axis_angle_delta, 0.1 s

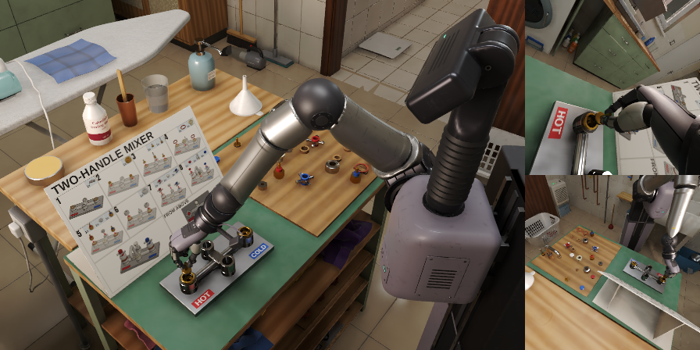R 541 -54 102, 7 3 -100, 93 37 8, 0, tips 13 32 105, 14 48 105, 5 37 58, -9 35 51. Base. Camera 302 625 1000, 7 -74 -67, -100 -9 -1

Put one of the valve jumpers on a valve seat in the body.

position: 0.0 0.0 -0.6; rotation: -1.00 -0.01 -0.02 0.5; thumb: 0.1 0.5 -0.2; index: 0.1 -0.5 -0.2; middle: 0.0 0.0 0.0; ring: 0.0 0.0 0.0
base: 0.0 0.0 0.0
